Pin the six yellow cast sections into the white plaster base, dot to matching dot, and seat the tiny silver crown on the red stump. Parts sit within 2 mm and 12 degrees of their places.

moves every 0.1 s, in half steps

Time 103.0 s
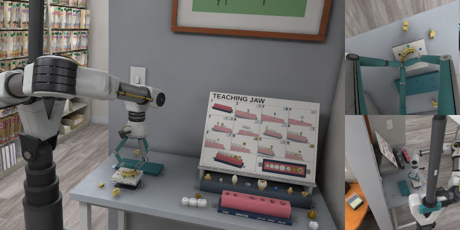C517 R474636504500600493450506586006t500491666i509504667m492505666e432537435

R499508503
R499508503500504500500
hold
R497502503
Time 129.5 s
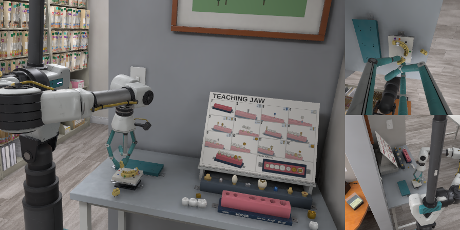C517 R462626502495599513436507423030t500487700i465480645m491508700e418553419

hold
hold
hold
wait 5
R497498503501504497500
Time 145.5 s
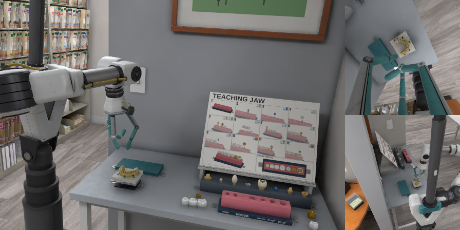C517 R461612506508599514404512474040t500478699i465480645m485509699e413543418

hold
hold
hold
hold
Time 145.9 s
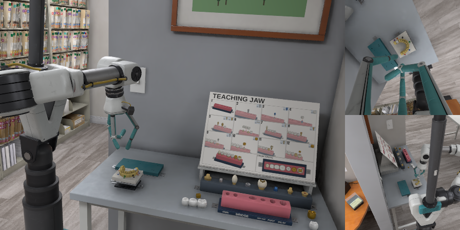C517 R461612506508599514404512474040t500478699i465480645m485509699e413543418

done
